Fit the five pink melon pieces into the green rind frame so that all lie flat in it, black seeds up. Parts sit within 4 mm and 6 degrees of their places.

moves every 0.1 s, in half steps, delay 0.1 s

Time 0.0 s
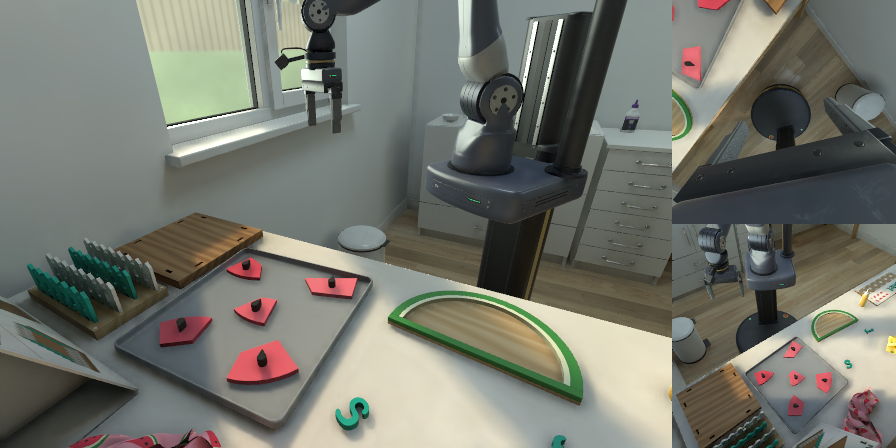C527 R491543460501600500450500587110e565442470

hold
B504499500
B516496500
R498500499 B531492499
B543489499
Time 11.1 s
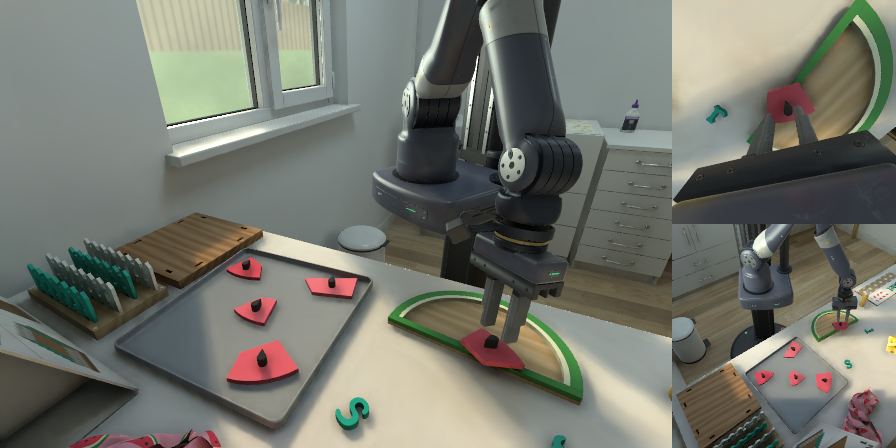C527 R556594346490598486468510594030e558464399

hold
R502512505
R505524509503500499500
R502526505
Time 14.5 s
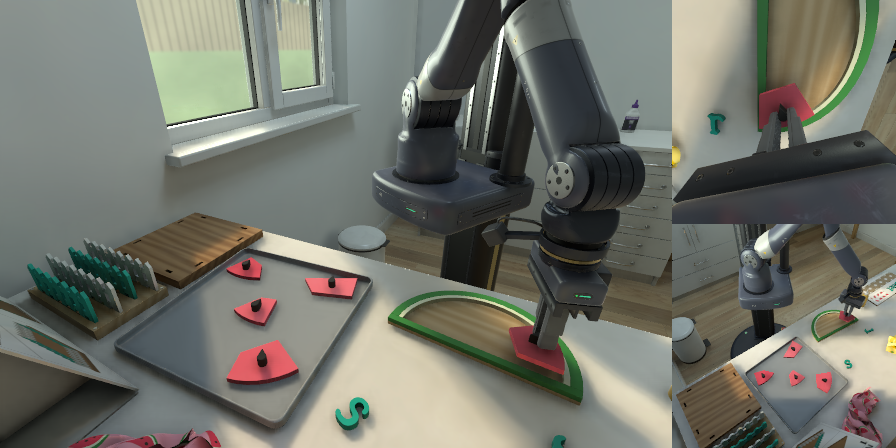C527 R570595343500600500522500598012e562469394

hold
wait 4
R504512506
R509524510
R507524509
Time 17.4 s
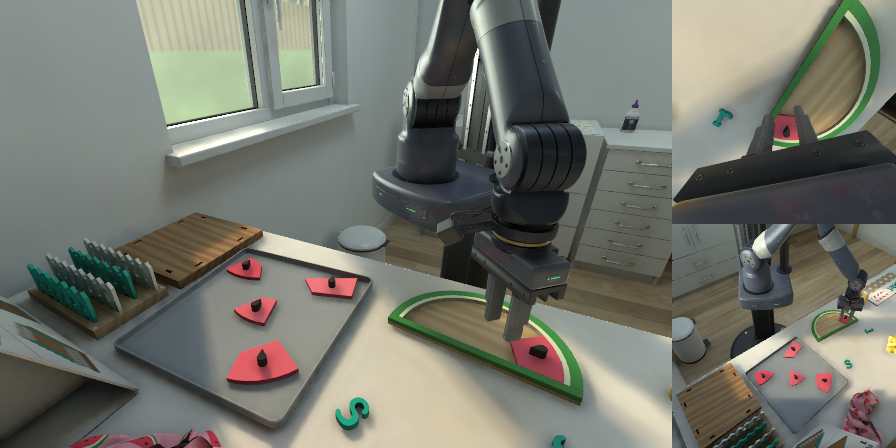C527 R549589343500600500468501595030e549465398

R403500504500452500500
R401498503499450502500
R402498501499450502500
R402500501499450502500
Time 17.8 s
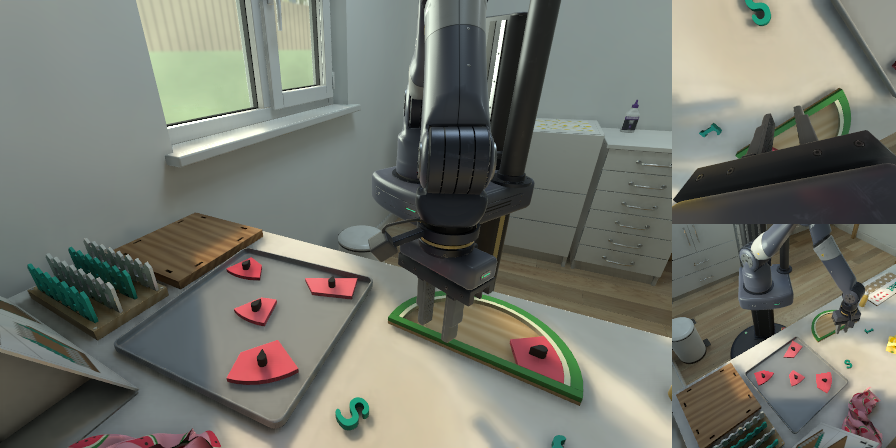C527 R528589342500600500435500576030e537466398

R401498503499450502500
R401498503501452503500
R402498501501452503500
R402500501499450502500
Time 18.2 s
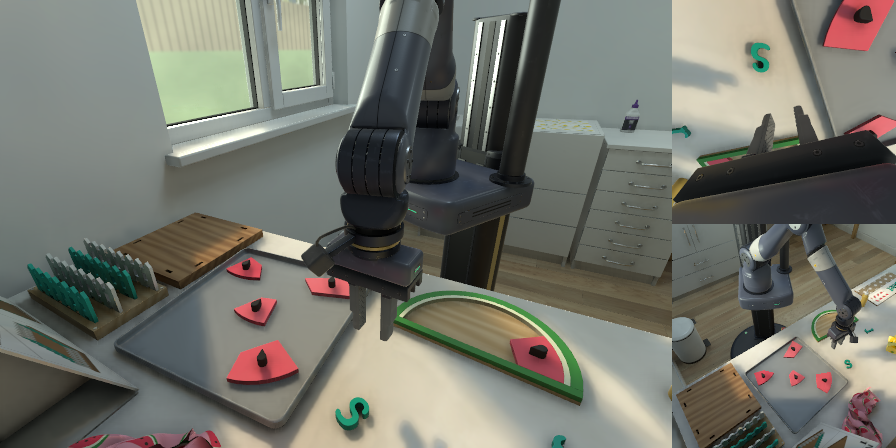C527 R506589342500600500412500548030e526470398

R401498503499450502500
R401498503499450502500
R402500501500450500500
R414506503502456501500
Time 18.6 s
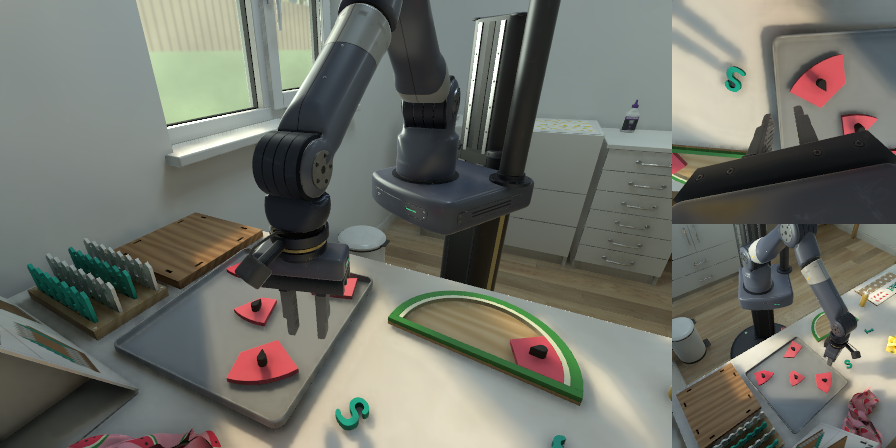C527 R484589342501600500401501511030e514476399

R433516504501464503500
R460522502499474502500
R484524502
R497520501
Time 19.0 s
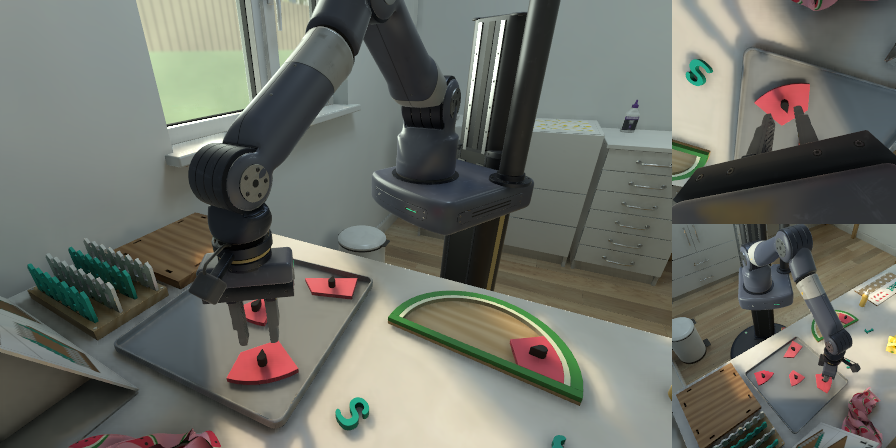C527 R472593342501600500401501488030e508483398

R501514503
hold
R501500503
hold
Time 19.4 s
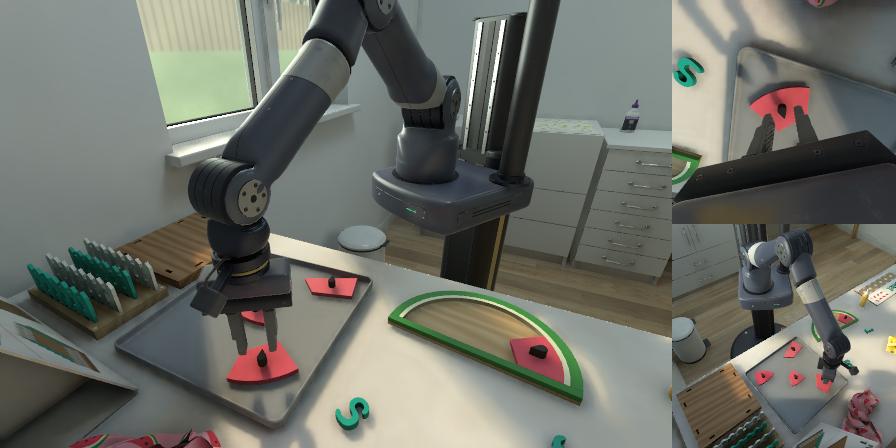C527 R471596342500600500401500488030e508484397

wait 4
R503496503
hold
hold
hold
R503510503
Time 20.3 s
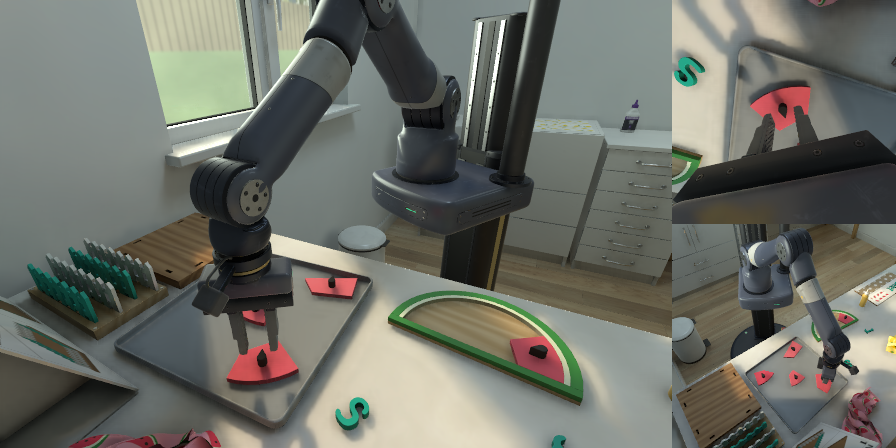C527 R472596342500600500401500488030e508483397

R504522506
R504526506
R503520503
hold
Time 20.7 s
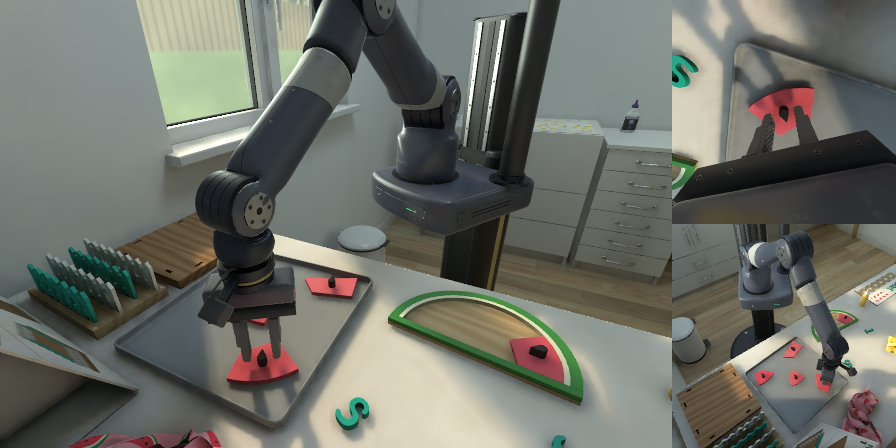C527 R472601343500600500401500488030e508486396

R501500503
R501498503500500500470
hold
hold
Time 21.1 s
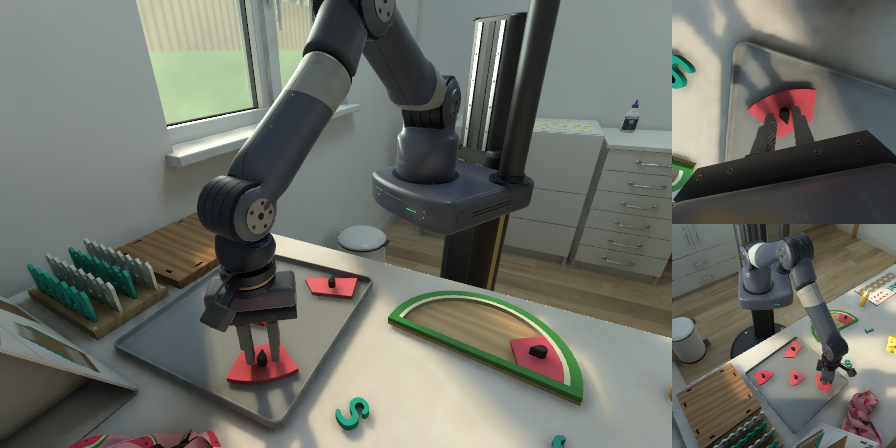C527 R472602342500600500401500488015e508486396

hold
hold
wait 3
R501476503
R501454503499502502500
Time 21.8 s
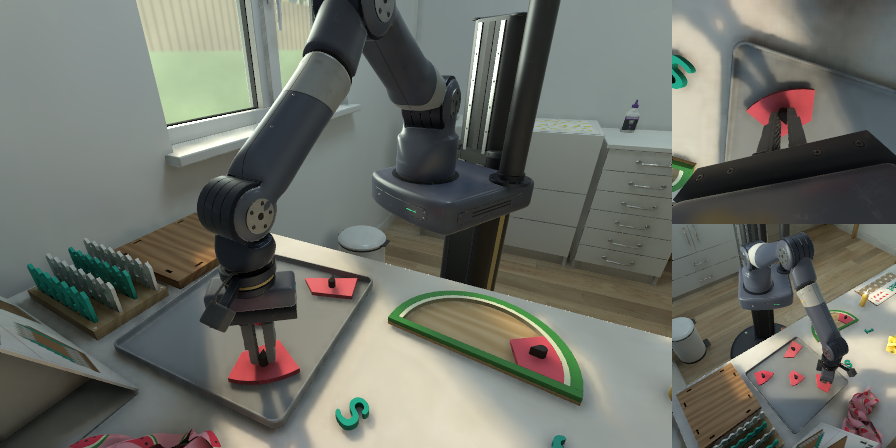C527 R473600342500600500401500488012e508485396

R508440506499518502500
R518442510500536500500
R536454513499554497500
R552470520499566497500
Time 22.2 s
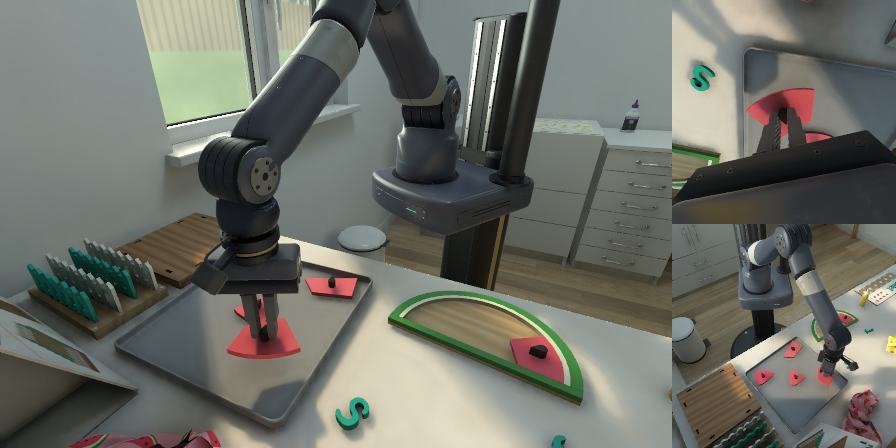C527 R477589344500600500401500513012e512476400

R560486523501572498500
R564494523500572500500
R564498523500572500500
R564498523499572497500
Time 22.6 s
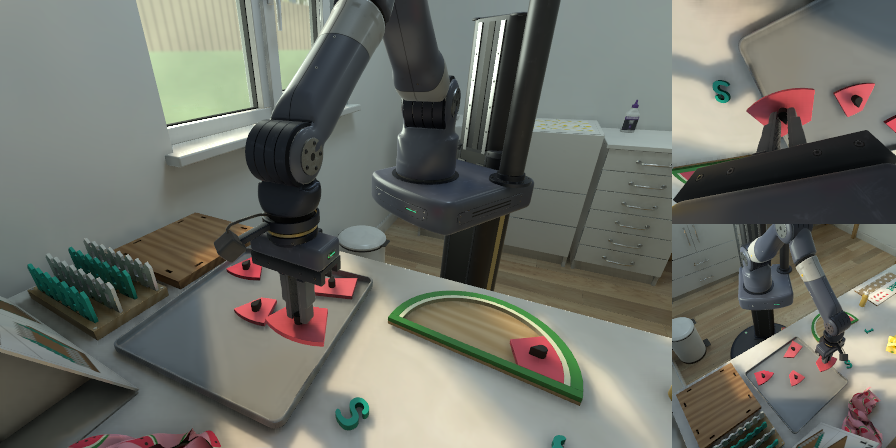C527 R490587349499600500422499562012e520469403

R564500523499572497500
R564498523498572499500
R564498523500572500500
R563498525501572498500
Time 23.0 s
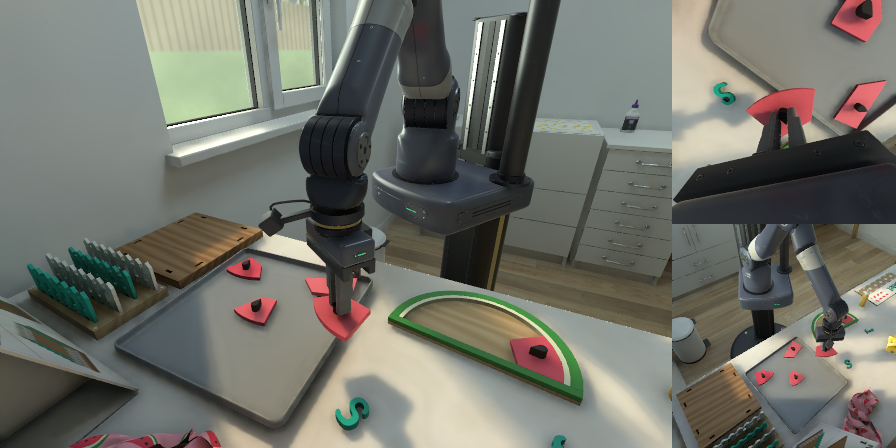C527 R504587353499600500466500594012e527463405

R564500523499572497500
R564498523499572497500
R564498523501572498500
R561498524500572500500
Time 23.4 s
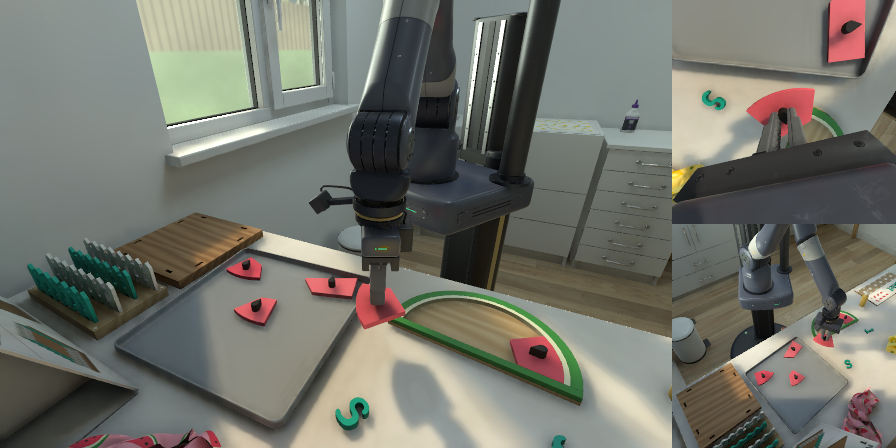C527 R518587358500600500519500598012e534460406

R561498524498572499500
R562498522499572497500
R564500523501574498500
R562502522501572498500
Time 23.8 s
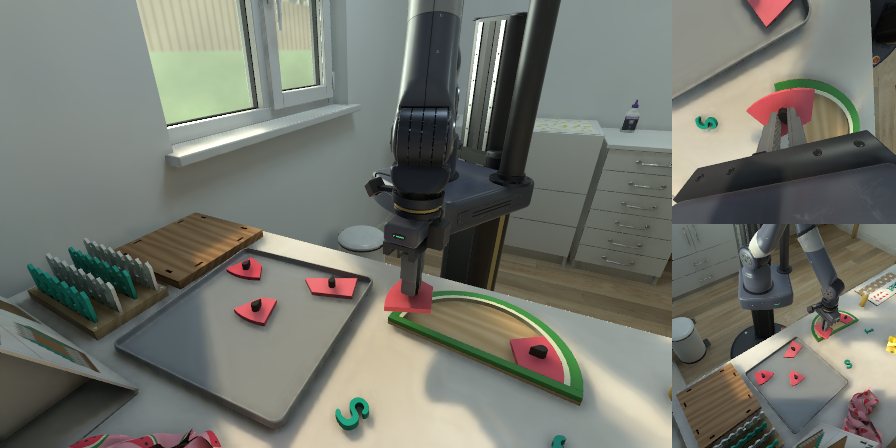C527 R532587363500600500568500573012e541456408

R556510522499560497500
R547518518498546499500
R527524509500524500500
R509526504
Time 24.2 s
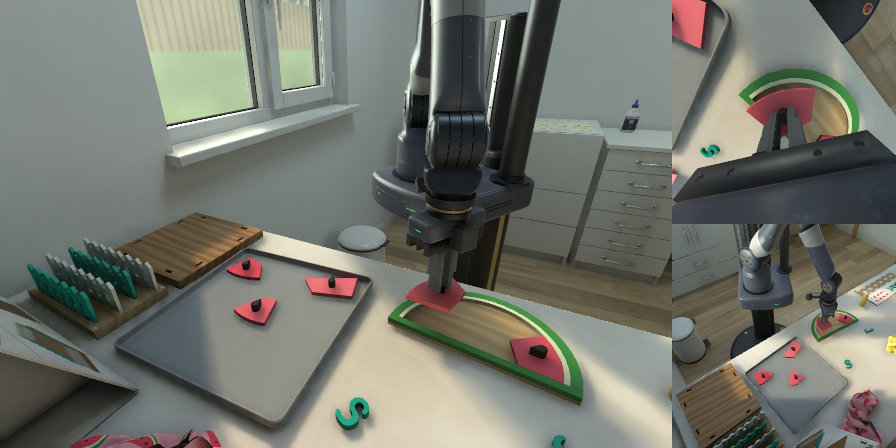C527 R541591366500600500589500546012e546457407

R499522502
R499514502
R499506502
hold
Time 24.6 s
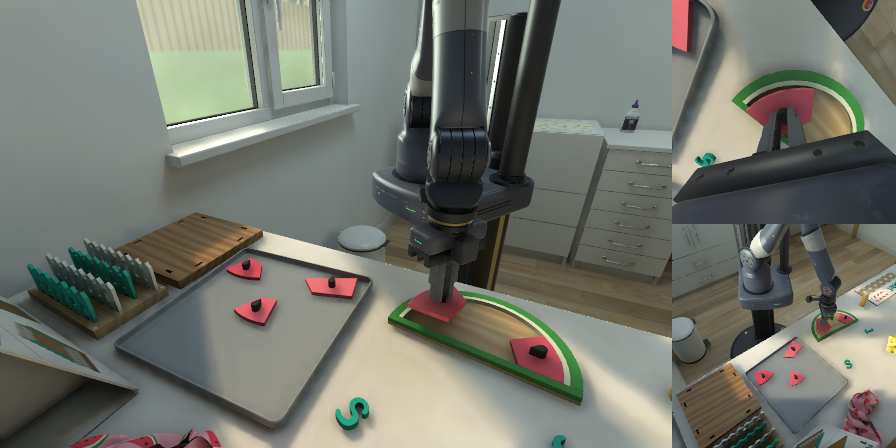C527 R541594366500600500589500546012e545459404

hold
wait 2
R498500499500502500500
hold
R499500502
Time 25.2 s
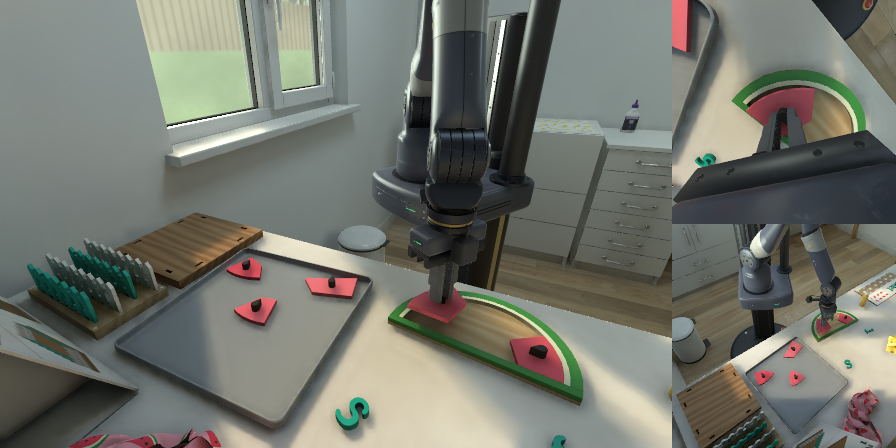C527 R541594366500600500589500545012e545459404

hold
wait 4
R496512498
R495524496500498500500
R497524497
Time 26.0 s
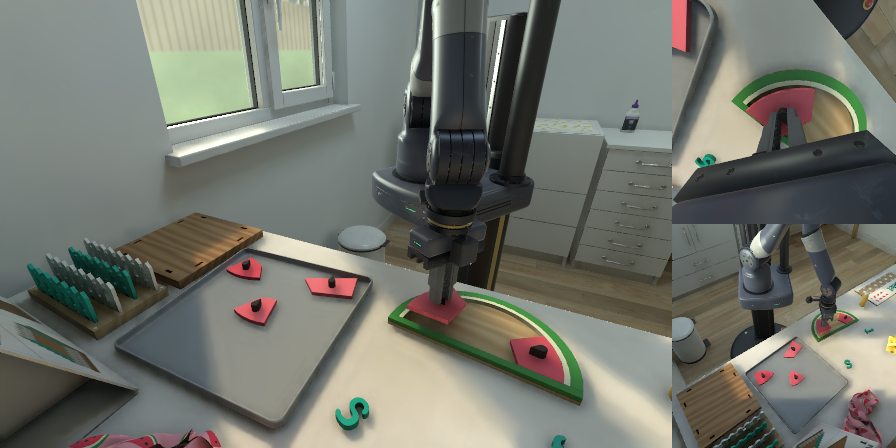C527 R541596366500600500589500545012e545461402

R498518499
R494512504
R491506507
R493502506
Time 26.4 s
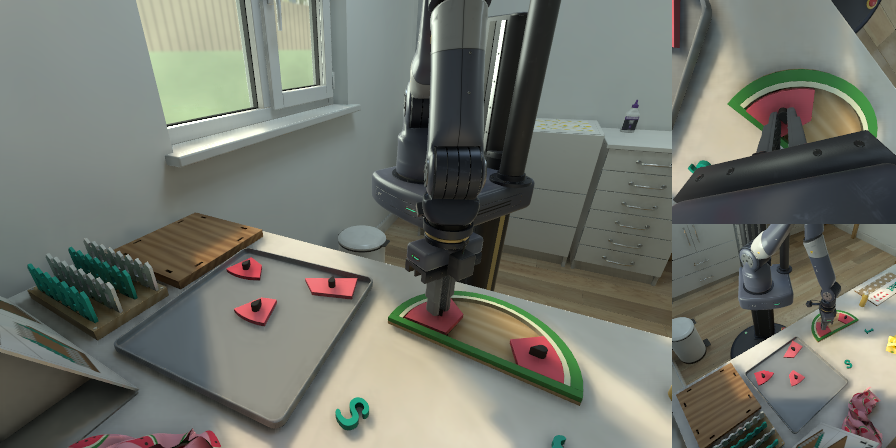C527 R540600366500600500589500546012e544463399

R497504503
hold
hold
R499500502500500500518
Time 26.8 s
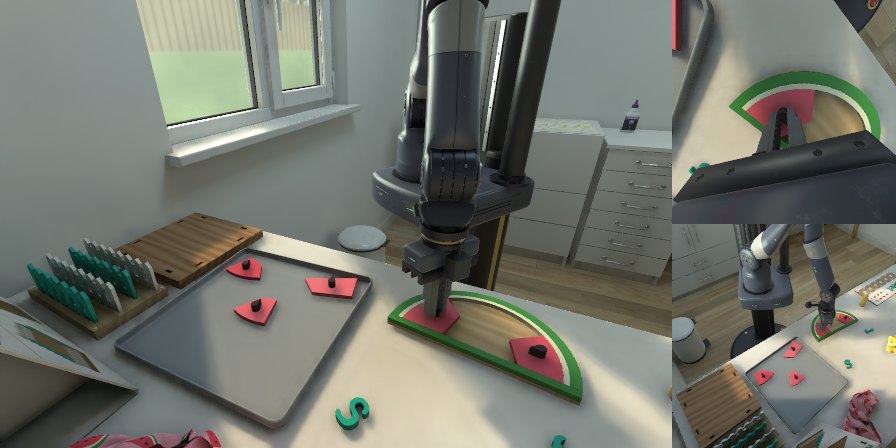C527 R539601366500600500589500546012e543464399

hold
hold
hold
R499496502
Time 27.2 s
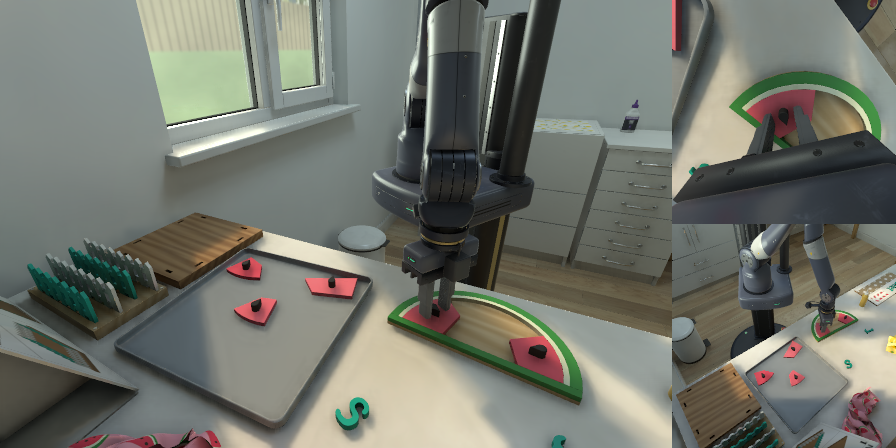C527 R539601366500600500589500546030e543464399

R498478504498508499500
R492458508498518499500
R471446518500524500500
R445446527500530500500
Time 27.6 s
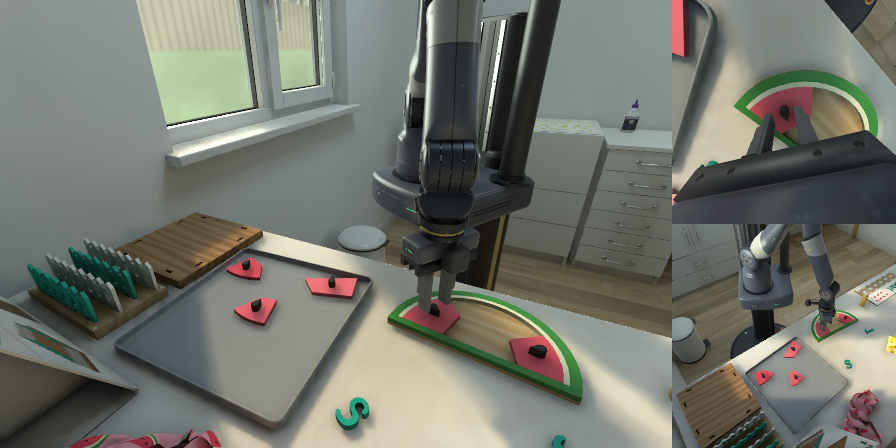C527 R538595367500600500593500538030e542458405

R423466539500532500500
R411488547502532501500
R408498548502532501500
R405500549500532500500
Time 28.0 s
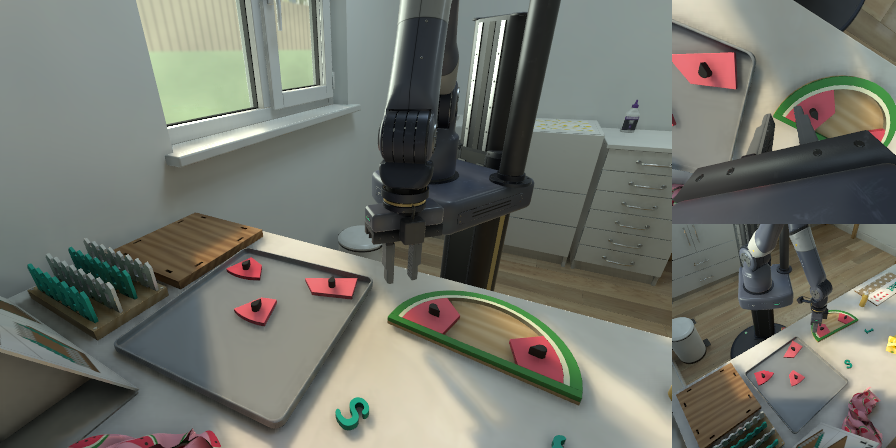C527 R521589375500600500599500515030e532455413

R407500550499532502500
R411504547501530503500
R429512539502526501500
R450520526500520500500
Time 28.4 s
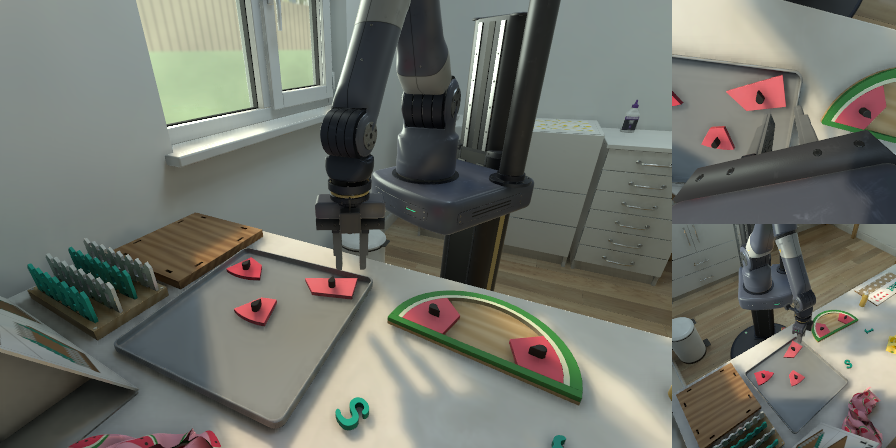C527 R501590384500600500600500491030e521456418

R473524512499512502500
R491526505
R499520502
R502510501
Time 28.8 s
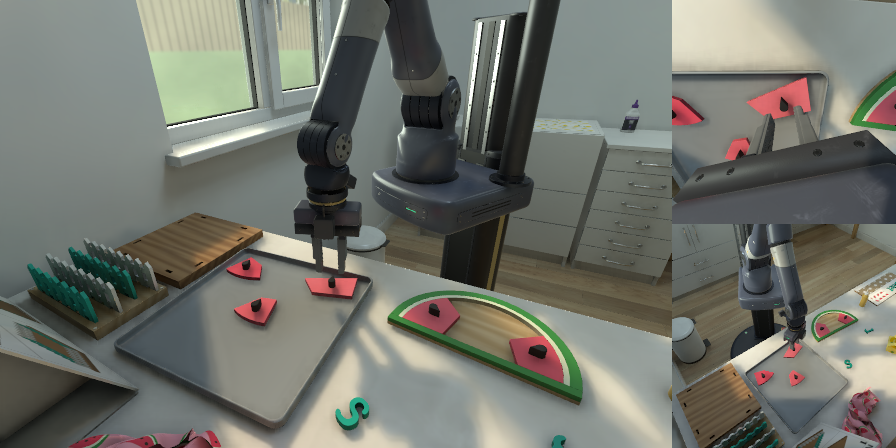C527 R496595387500600500599500484030e517459416

R502504501
hold
hold
hold
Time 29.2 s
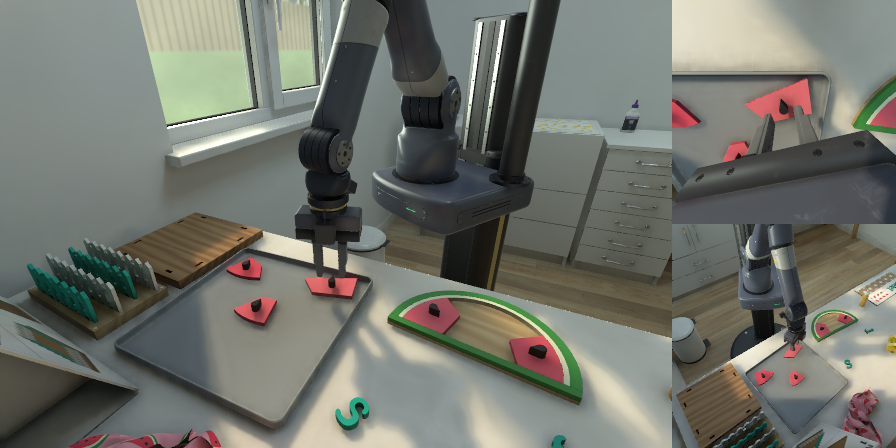C527 R496596387500600500599500484030e517460415

R500510500
R500522500
R500526500
R500520500
hold
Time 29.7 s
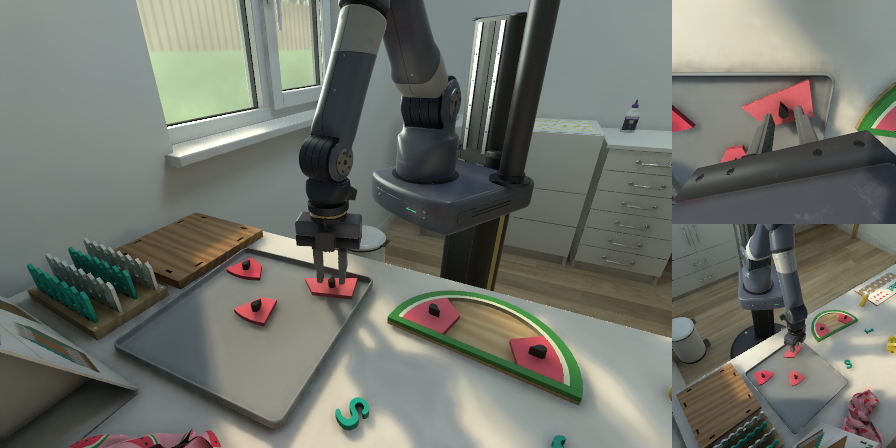C527 R496601386500600500599500484030e515463412

R499502502
R499500502500500500470
hold
hold
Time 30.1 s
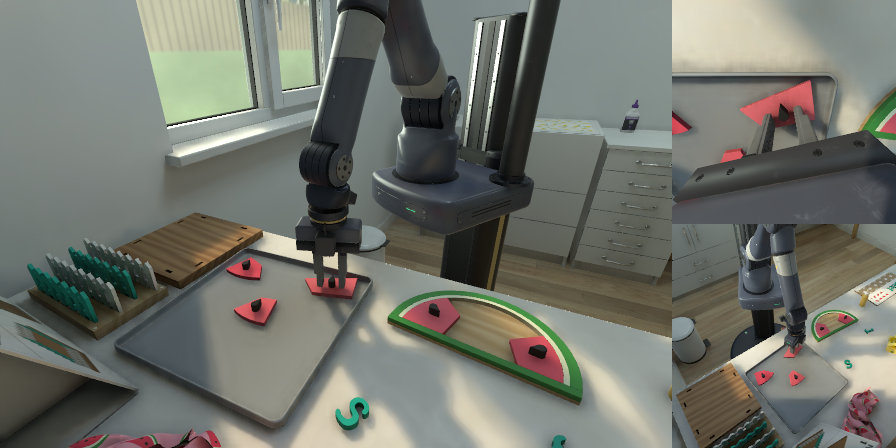C527 R496602386500600500599500484022e514464412

hold
hold
hold
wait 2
R501478503
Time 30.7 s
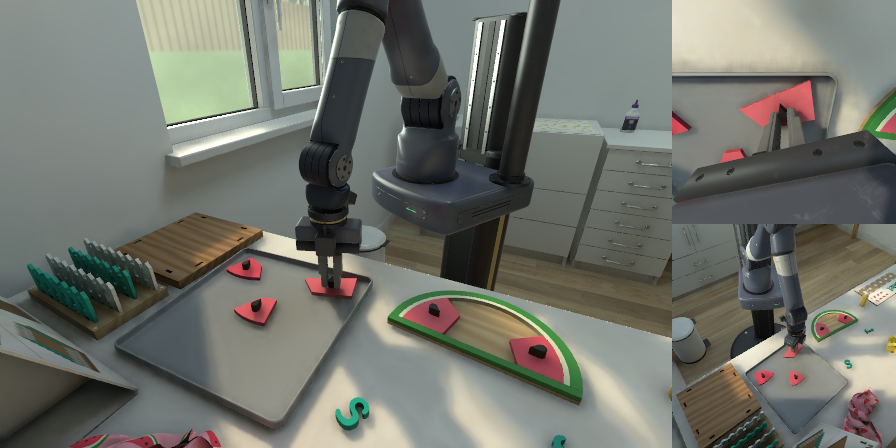C527 R496602386500600500599500484012e514464412

R504456502500496500500
R510442498500480500500
R518442493500462500500
R534456482500446500500
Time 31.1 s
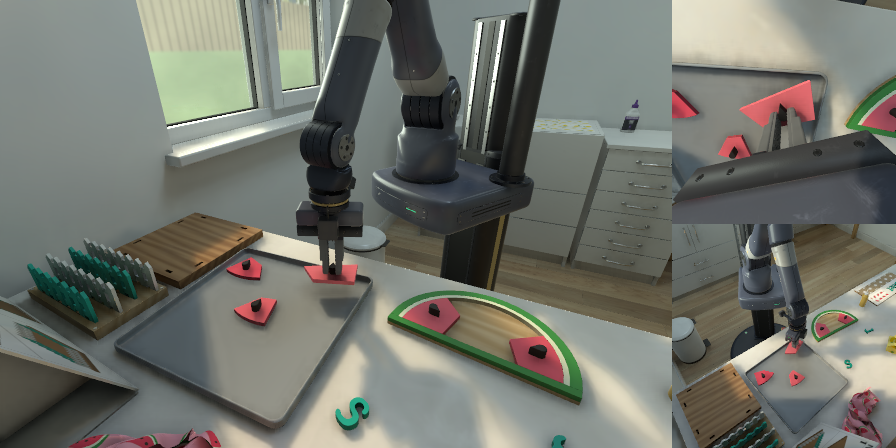C527 R498591385500600500600500499012e521456418

R550474474500432500500
R557488468500428500500
R557496468500428500500
R560498467500426500500
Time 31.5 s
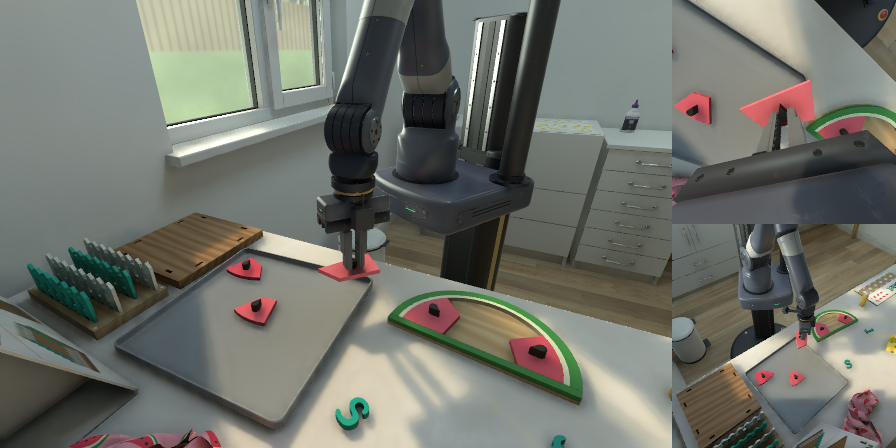C527 R510587379500600500587500550012e529454416

R559498469500426500500
R559498469500428500500
R557500468500428500500
R557500468500426500500
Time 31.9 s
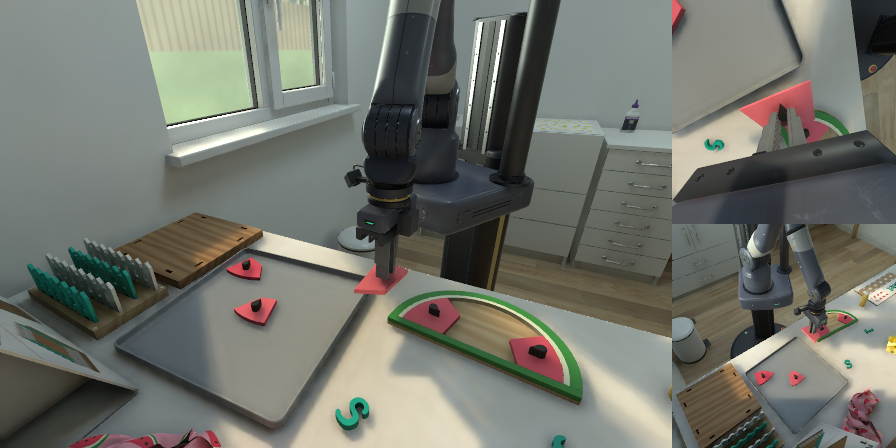C527 R523587371499600500547500588012e536455412

R559498469499426497500
R559498469499428497500
R559500469500428500500
R559500469500428500500
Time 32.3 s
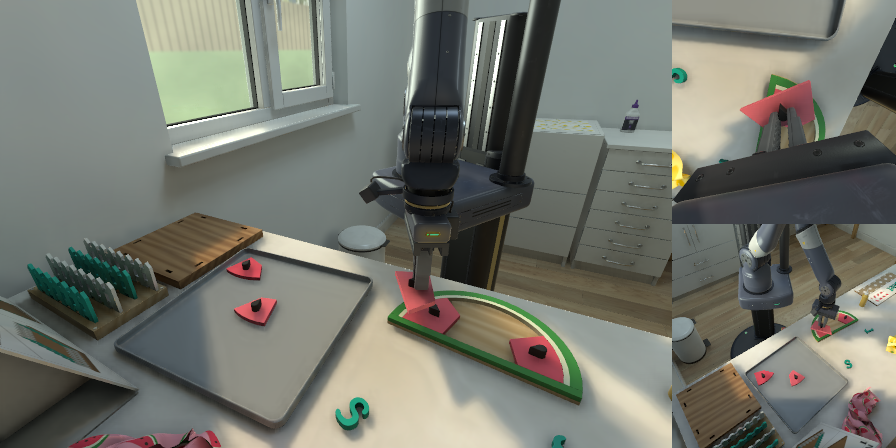C527 R536587364500600500493500600012e543456408

R558498466500428500500
R557498468500428500500
R556500470498428499500
R551508472498438499500
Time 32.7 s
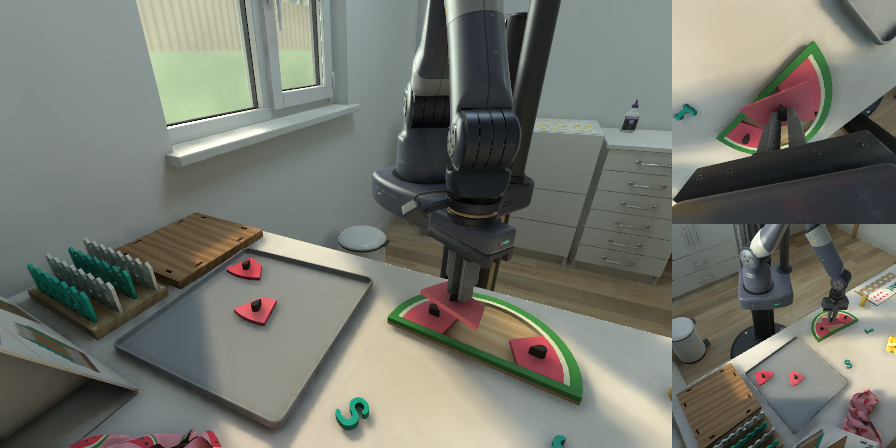C527 R548587357500600500441500581012e550458405

R543518477500454500500
R525526487500474500500
R508526497
R499520502
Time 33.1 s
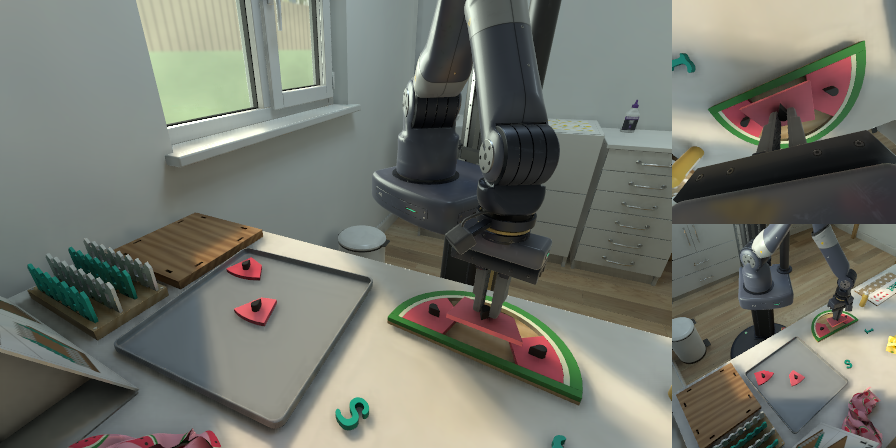C527 R555593354500600500425500566012e553462400

R498514504
R499508502
hold
hold
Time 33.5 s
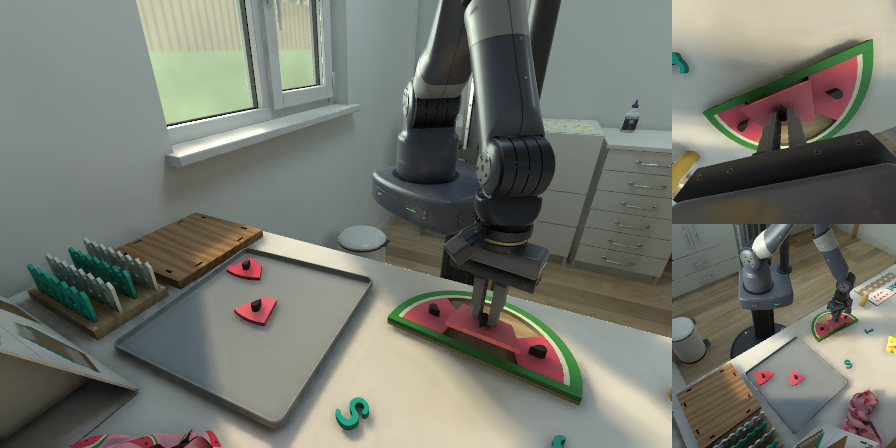C527 R554595354500600500425500566012e553463399

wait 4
R498512504
R498524504
R498526504
R499518502
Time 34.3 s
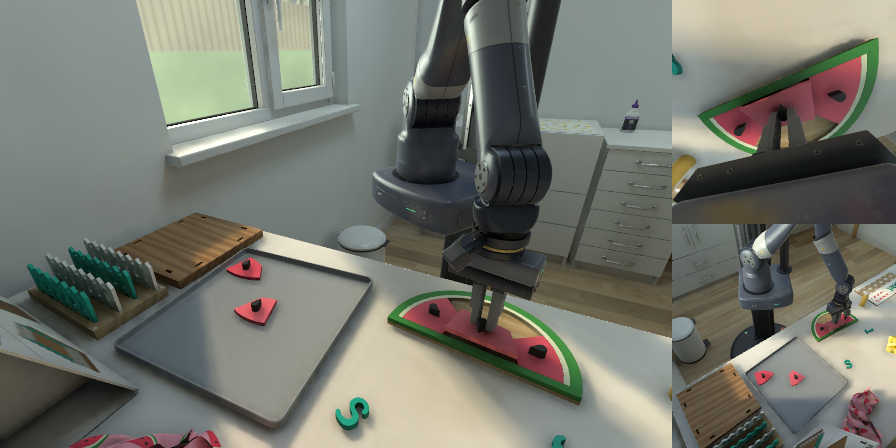C527 R554599354500600500425500566012e553466396

R497510501
R495506502
R495504502
R497504501
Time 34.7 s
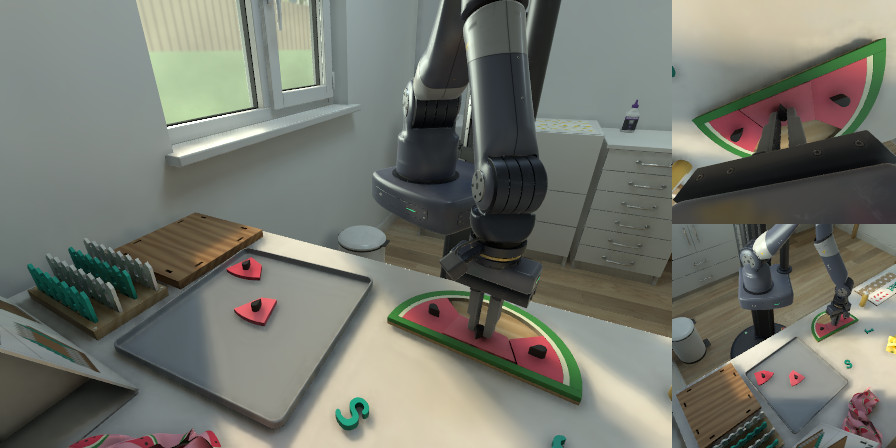C527 R554601354500600500425500566012e553467395

hold
hold
R499500502498500499518
hold
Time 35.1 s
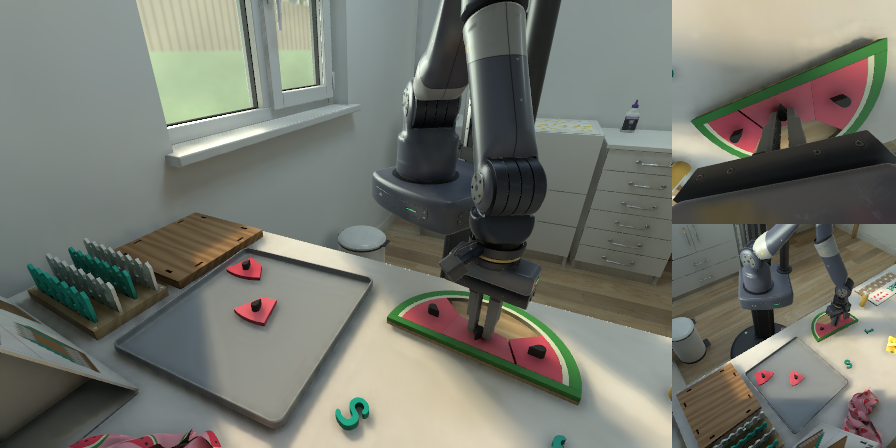C527 R554601354500600500425500566018e553467395

hold
hold
R499496502500504500500
R499478502500518500500
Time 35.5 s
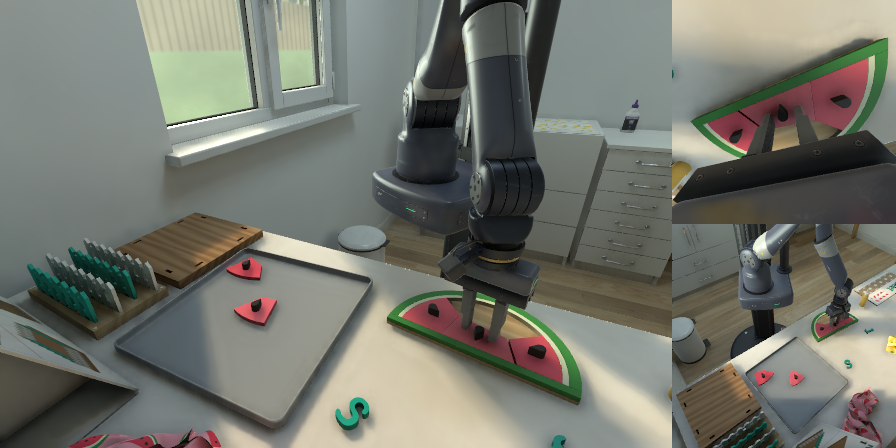C527 R553601354500600500426500567030e553467395

R493458506500534500500
R473444517500550500500
R450444526500562500500
R427462538500568500500
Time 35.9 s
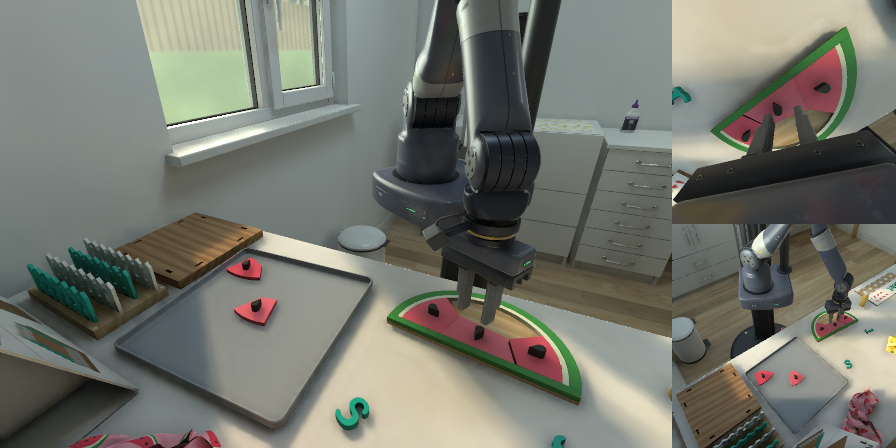C527 R548590357500600500454500589030e550460403

R414484544500568500500
R408496548501566498500
R406500547500566500500
R408500548500566500500
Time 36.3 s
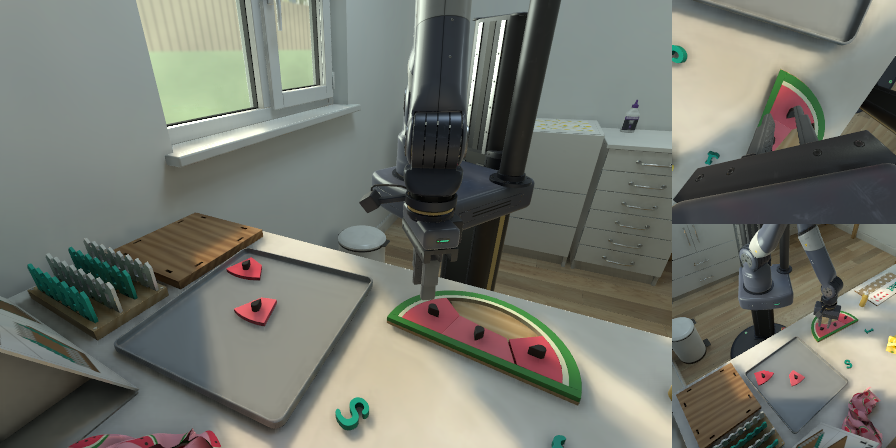C527 R528589366500600500504500600030e538457409

R408500548500566500500
R408500548502566501500
R406500547502568501500
R406498547499566502500
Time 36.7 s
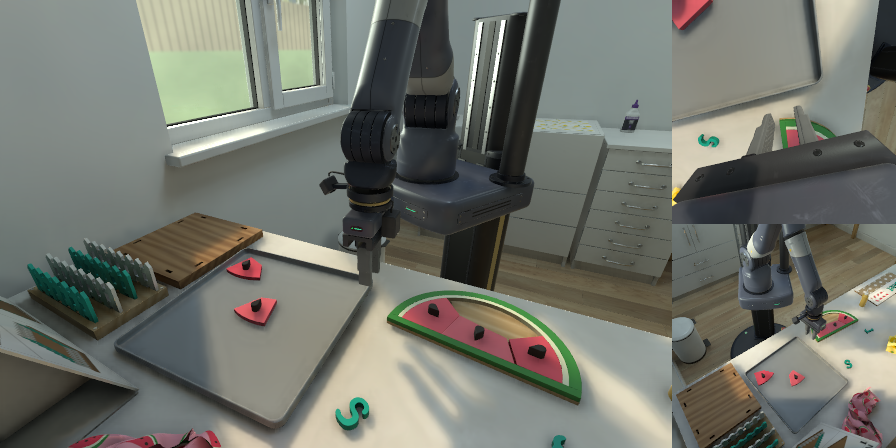C527 R508589376501600500553500585030e527456414

R408498548499566502500
R408500548500566500500
R408500548500566500500
R408498548502566501500
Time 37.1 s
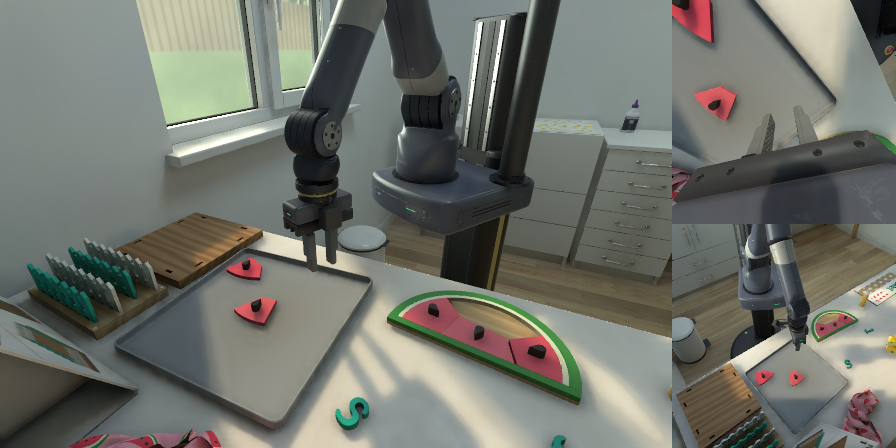C527 R487589386501600499587500549030e516457420

R408498548502566501500
R408500548500566500500
R410500548499566502500
R411500547501566503500
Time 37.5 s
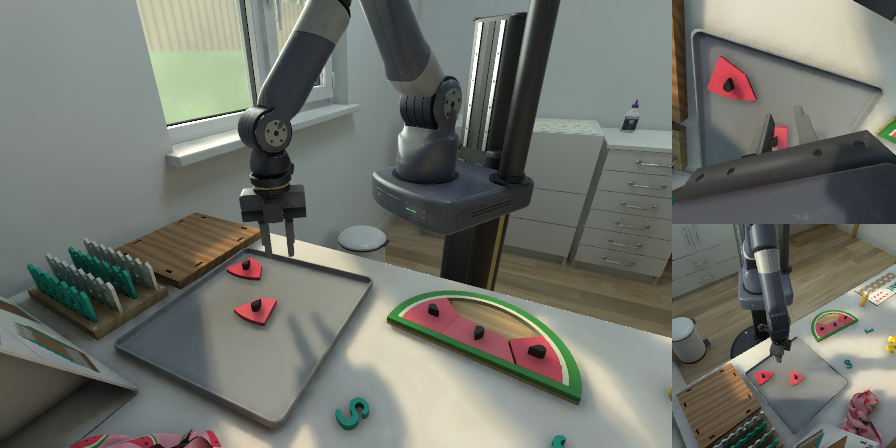C527 R467589396501600499600499499030e505460426

R414502544502566501500
R430510536500556500500
R451520527500542500500
R475524513500522500500
